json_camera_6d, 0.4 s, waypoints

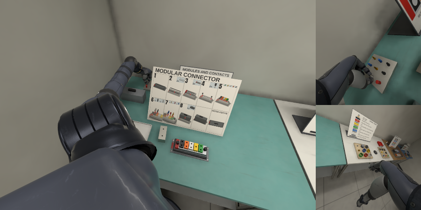R 495 357 99, 0 66 75, 85 -39 34, 96, tips 15 -12 123, 21 106 124, 4 106 125, -13 107 122, -28 104 102. L -74 -164 951, 0 66 75, -66 57 -50, 0, tips 15 -36 125, 16 -55 126, 7 -44 74, -10 -40 66, -22 -39 59. Base. Head 59 49. Camera 647, 0 -66 -75
{"right": {"position": [0.495, 0.357, 0.099], "rotation": [-0.519, -0.644, 0.563, 0.855, -0.391, 0.341], "gripper": 0.096, "thumb": [0.015, -0.012, 0.123], "index": [0.021, 0.106, 0.124], "middle": [0.004, 0.106, 0.125], "ring": [-0.013, 0.107, 0.122], "little": [-0.028, 0.104, 0.102]}, "left": {"position": [-0.074, -0.164, 0.951], "rotation": [0.754, 0.497, -0.431, -0.657, 0.567, -0.496], "gripper": 0.000, "thumb": [0.015, -0.036, 0.125], "index": [0.016, -0.055, 0.126], "middle": [0.007, -0.044, 0.074], "ring": [-0.010, -0.040, 0.066], "little": [-0.022, -0.039, 0.059]}, "base": [0.000, 0.000, 0.000], "head": [1.025, 0.852]}

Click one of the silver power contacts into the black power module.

{"right": {"position": [0.495, 0.357, 0.099], "rotation": [-0.519, -0.644, 0.563, 0.855, -0.391, 0.341], "gripper": 0.096, "thumb": [0.015, -0.012, 0.123], "index": [0.021, 0.106, 0.124], "middle": [0.004, 0.106, 0.125], "ring": [-0.013, 0.107, 0.122], "little": [-0.028, 0.104, 0.102]}, "left": {"position": [-0.074, -0.170, 0.944], "rotation": [0.748, 0.501, -0.435, -0.664, 0.563, -0.493], "gripper": 0.000, "thumb": [0.016, -0.047, 0.121], "index": [0.018, -0.044, 0.121], "middle": [0.007, -0.044, 0.069], "ring": [-0.010, -0.040, 0.061], "little": [-0.021, -0.040, 0.056]}, "base": [0.000, 0.000, 0.000], "head": [1.015, 0.852]}
